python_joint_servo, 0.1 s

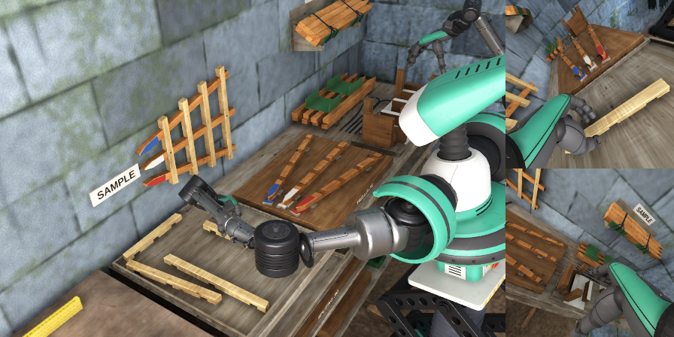R joints 101 88 -33 112 97 -110 24, 358 -399 345, 0 0 -100, 100 0 0, 96, tips 15 -12 123, 21 106 124, 4 106 125, -13 107 122, -28 104 102. L joints 108 65 -101 77 129 -74 -74, 543 331 44, 0 1 -100, -18 98 1, 31, tips 15 -24 125, 24 -70 126, 6 -69 126, -10 -40 66, -21 -39 60. Torso joints 194. Base. Camera -322 1020 959, 62 -57 -54, -71 -70 -6
right.servo_j([1.766, 1.542, -0.570, 1.950, 1.694, -1.913, 0.422])
right.gripper.move(0.096)
right.move_thumb(0.015, -0.012, 0.123)
right.move_index(0.021, 0.106, 0.124)
right.move_middle(0.004, 0.106, 0.125)
right.move_ring(-0.013, 0.107, 0.122)
right.move_little(-0.028, 0.104, 0.102)
left.servo_j([1.882, 1.133, -1.765, 1.347, 2.251, -1.287, -1.296])
left.gripper.move(0.031)
left.move_thumb(0.015, -0.024, 0.125)
left.move_index(0.024, -0.070, 0.126)
left.move_middle(0.006, -0.069, 0.126)
left.move_ring(-0.010, -0.040, 0.066)
left.move_little(-0.021, -0.039, 0.060)
torso.move(0.194)
base.move(0.000, 0.000, 0.000)

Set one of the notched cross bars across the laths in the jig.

left.servo_j([1.847, 1.132, -1.763, 1.344, 2.253, -1.260, -1.318])
left.gripper.move(0.019)
left.move_thumb(0.015, -0.030, 0.125)
left.move_index(0.024, -0.064, 0.126)
left.move_middle(0.006, -0.063, 0.126)
left.move_little(-0.021, -0.039, 0.059)
